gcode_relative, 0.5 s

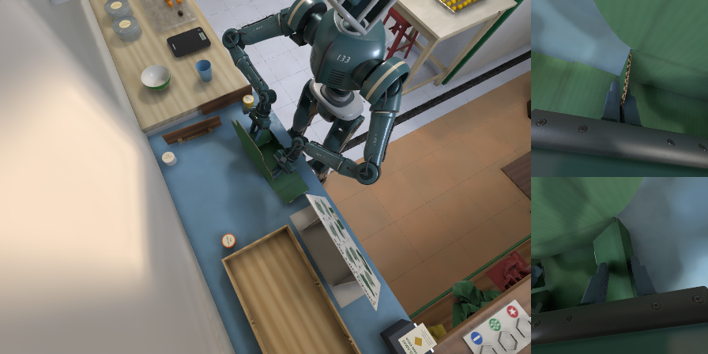R 426 -88 67, 50 12 -86, -9 -98 -18, 33. L 475 121 27, 70 -1 -71, -2 -100 -1, 2. Base. Camera 777 457 1129, -23 -30 -93, -79 62 0

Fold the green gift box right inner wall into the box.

T1 G91 G1 X0.0 Y-0.3 Z-5.1 A-2.3 B-0.3 C-0.1 S32.1
T2 G91 G1 X0.0 Y0.0 Z0.0 A0.0 B0.0 C0.0 S0.0
